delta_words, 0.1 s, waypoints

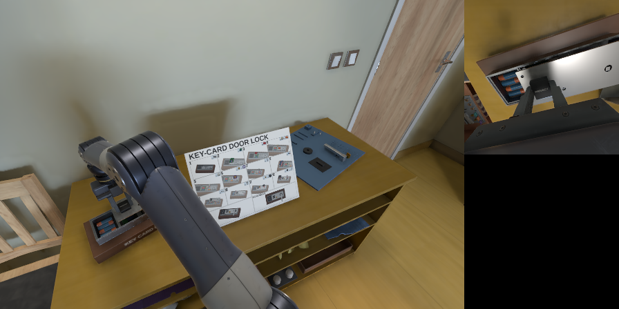R -373 617 473, 8 99 -10, 79 -1 62, 34. Base. Camera 734, 0 64 77, 100 0 0

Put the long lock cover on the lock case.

R down 2 tipaway 0 close 34 B500499500
